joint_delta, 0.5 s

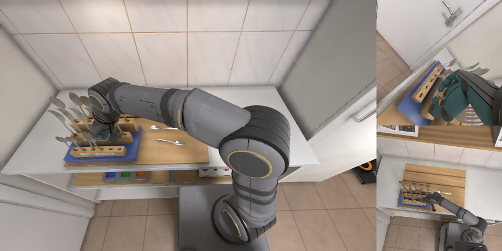R joints -25 12 36 93 1 49 -31, 290 404 169, 12 -15 -98, 6 99 -14, 7, tips 15 25 91, 15 53 91, 6 37 62. Torso joints 452. Base. Head -2 53. Camera 13 157 595, 60 -2 -80, -3 -100 0

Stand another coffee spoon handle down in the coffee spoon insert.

R617555543500611568119499t500500500i500501501m500500501
